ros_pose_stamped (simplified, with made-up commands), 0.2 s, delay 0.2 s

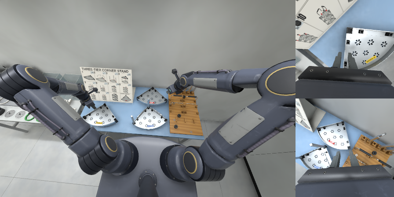R 489 -118 222, 35 24 -91, 58 -82 0, 28. L 391 473 81, 0 0 -100, -71 -71 0, 20. Base. Camera 43 7 785, 55 4 -84, 8 -100 0
right_pose: {position: {x: 0.4894, y: -0.1178, z: 0.2217}, orientation: {x: -0.930, y: -0.296, z: -0.207, w: 0.065}}
right_gripper: {position: 0.0282}
left_pose: {position: {x: 0.3912, y: 0.4734, z: 0.0808}, orientation: {x: 0.924, y: -0.381, z: 0.002, w: 0.001}}
left_gripper: {position: 0.0201}
base: {forward: 0.0000, left: 0.0000, turn_left: 0.000}

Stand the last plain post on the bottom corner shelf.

right_pose: {position: {x: 0.5489, y: -0.2239, z: 0.2145}, orientation: {x: -0.965, y: -0.152, z: -0.213, w: 0.033}}
left_pose: {position: {x: 0.3911, y: 0.4733, z: 0.0809}, orientation: {x: 0.924, y: -0.381, z: 0.002, w: 0.001}}
base: {forward: 0.0001, left: 0.0002, turn_left: 0.000}
